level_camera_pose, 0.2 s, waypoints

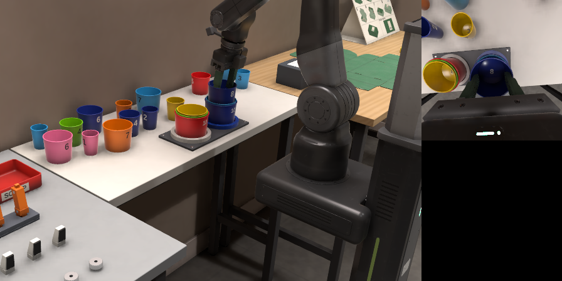R 72 556 1565, -12 99 10, 62 0 79, 56. Base. Camera 1478, 3 42 91, 100 -6 0
R518639641488599510562500579056 B500500500

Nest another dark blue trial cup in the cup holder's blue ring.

R518646641488599510562500579059
